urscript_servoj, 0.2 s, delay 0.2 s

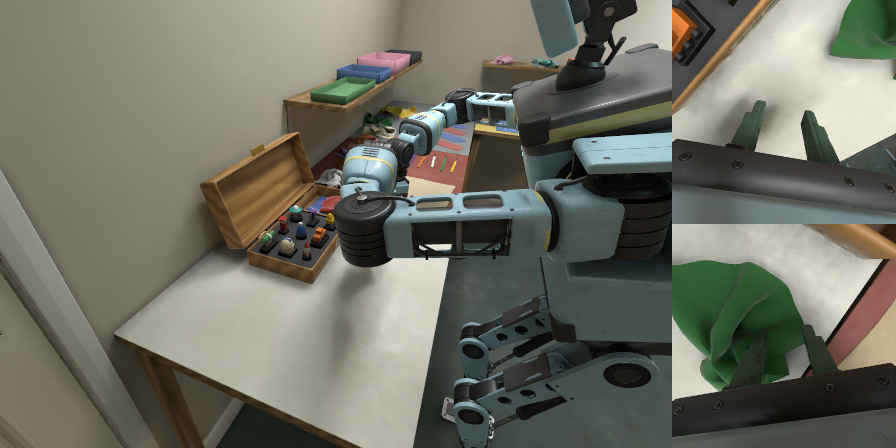R joints 106 47 -104 111 77 -73 30, 442 -216 811, -1 1 -100, 60 -80 -1, 42. L joints 101 16 -86 98 77 -92 28, 451 16 878, 0 1 -100, -81 -59 0, 43. Torso joints 424. Base. Camera 267 738 1374, 30 -78 -55, -93 -38 3
servoj([1.8518, 0.8205, -1.8147, 1.9445, 1.3477, -1.2784, 0.5195]) # right
rq_move(157) # right
servoj([1.7696, 0.2793, -1.5077, 1.7178, 1.3476, -1.6071, 0.4880]) # left
rq_move(156) # left
set_torso([0.424])
set_base([0.000, 0.000, 0.0000])

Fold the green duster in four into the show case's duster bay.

servoj([1.8368, 0.8213, -1.8181, 1.9388, 1.3323, -1.2641, 0.5187]) # right
